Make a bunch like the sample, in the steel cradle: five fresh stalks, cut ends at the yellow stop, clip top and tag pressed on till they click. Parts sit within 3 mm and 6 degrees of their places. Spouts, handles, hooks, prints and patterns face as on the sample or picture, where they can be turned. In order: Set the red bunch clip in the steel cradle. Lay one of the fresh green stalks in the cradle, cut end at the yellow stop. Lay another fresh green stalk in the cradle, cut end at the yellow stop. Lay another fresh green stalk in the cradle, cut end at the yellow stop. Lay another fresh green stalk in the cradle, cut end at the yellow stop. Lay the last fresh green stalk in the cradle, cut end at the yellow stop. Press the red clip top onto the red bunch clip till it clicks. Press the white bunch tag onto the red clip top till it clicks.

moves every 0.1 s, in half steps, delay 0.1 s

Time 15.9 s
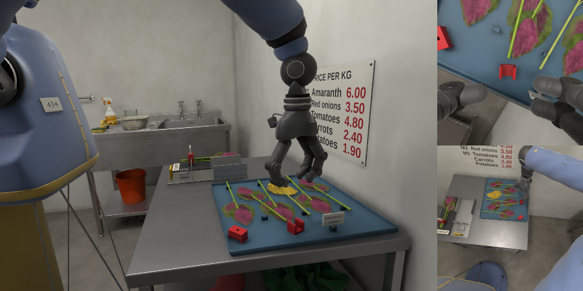C512 R540552382499600500587500549050t500463660i515535662m485535662e465429312

hold
hold
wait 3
R497494503
hold
hold
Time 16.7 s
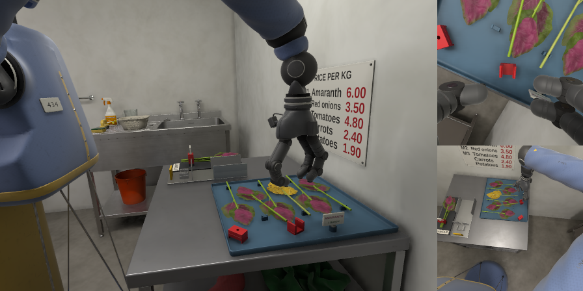C512 R540552382499600500587500549050t500463660i515535662m485535662e465429312

hold
R499494502
hold
R497504500
R497524497500502497500
R500552494
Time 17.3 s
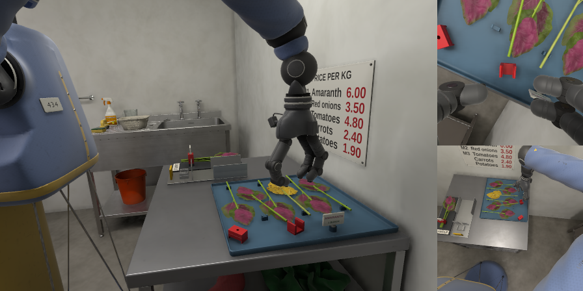C512 R540554382500600500587500548050t500463660i515535662m485535662e466430312

R500570494e515542497
R500576494e517544501
R500566497e514542499
R497546497e511542493
R497526500e506536490
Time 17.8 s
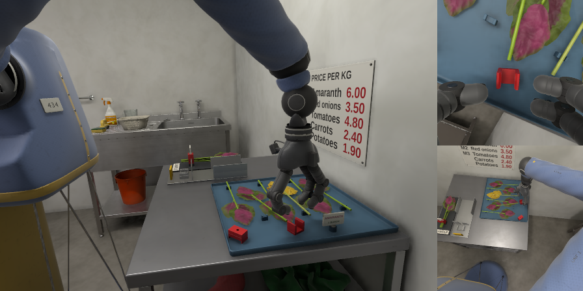C512 R541571380500600500588500548050t500463660i515535662m485535662e469440311

R497510500
hold
hold
hold
R497504500
R497514500
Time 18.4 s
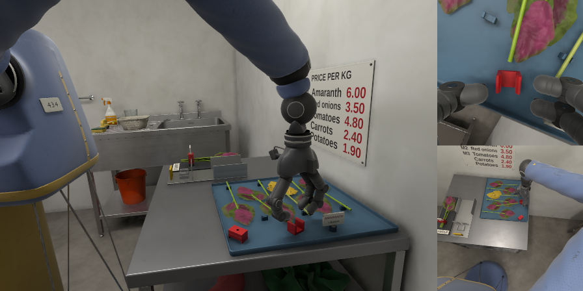C512 R540573380501600500588499548050t500463660i515535662m485535662e469442310

R497526500
R496530502
R496526502
R496516502
R499506502
